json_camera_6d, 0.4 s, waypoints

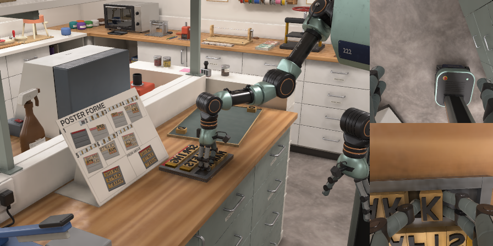R 87 152 1658, 1 94 34, -48 30 -83, 26, tips 0 -22 146, 12 22 146, -12 21 146. L 447 220 1252, 0 93 36, -53 -31 79, 126, tips 0 75 145, 12 -74 147, -12 -74 147. Base. Camera 760, 0 -93 -36
{"right": {"position": [0.087, 0.152, 1.658], "rotation": [0.878, 0.152, -0.453, -0.478, 0.302, -0.825], "gripper": 0.026, "thumb": [0.000, -0.022, 0.146], "index": [0.012, 0.022, 0.146], "middle": [-0.012, 0.021, 0.146]}, "left": {"position": [0.447, 0.220, 1.252], "rotation": [-0.850, 0.190, -0.492, -0.527, -0.305, 0.793], "gripper": 0.126, "thumb": [0.000, 0.075, 0.145], "index": [0.012, -0.074, 0.147], "middle": [-0.012, -0.074, 0.147]}, "base": [0.000, 0.000, 0.000]}

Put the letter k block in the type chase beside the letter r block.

{"right": {"position": [0.087, 0.145, 1.655], "rotation": [0.878, 0.151, -0.453, -0.478, 0.302, -0.825], "gripper": 0.034, "thumb": [0.000, -0.025, 0.146], "index": [0.012, 0.026, 0.146], "middle": [-0.012, 0.026, 0.146]}, "left": {"position": [0.447, 0.220, 1.252], "rotation": [-0.850, 0.190, -0.492, -0.527, -0.306, 0.793], "gripper": 0.126, "thumb": [0.000, 0.075, 0.145], "index": [0.012, -0.074, 0.147], "middle": [-0.012, -0.074, 0.147]}, "base": [0.000, 0.000, 0.000]}
